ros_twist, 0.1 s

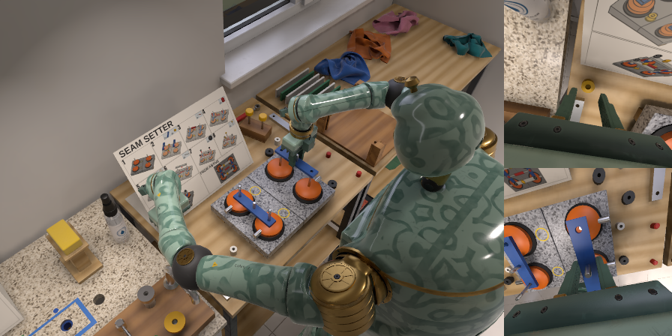R 456 -152 162, 0 0 -100, 1 -100 0, 29. L 587 246 63, 0 0 -100, 1 -100 0, 40. Base. Camera -19 558 1123, 44 -47 -77, -71 -70 2

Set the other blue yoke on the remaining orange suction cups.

right_twist: {linear: {x: 0.002, y: -0.006, z: -0.025}, angular: {x: 0.00, y: 0.00, z: 0.00}}
right_gripper: {position: 0.022}
left_twist: {linear: {x: 0.000, y: 0.000, z: 0.000}, angular: {x: 0.00, y: 0.00, z: 0.00}}
left_gripper: {position: 0.040}
cmd_vel: {linear: {x: 0.000, y: 0.000}, angular: {z: 0.00}}
